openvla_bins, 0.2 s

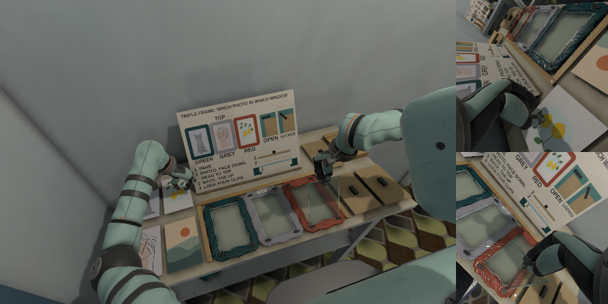R 280 85 618, 16 91 39, -27 -34 90, 0, tips 13 32 104, 17 43 105, 3 42 105. L -159 123 740, -19 67 72, -94 8 -33, 21, tips 12 -22 104, 18 -56 106, 4 -57 105. Base. Camera 659, -7 -70 -71

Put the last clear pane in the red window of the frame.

128 129 129 128 128 128 0 128 125 129 128 130 128 128 129 128 128 128 128 128 128 128 68 128 128 128 128 128 128 128 128 128 128 128 128
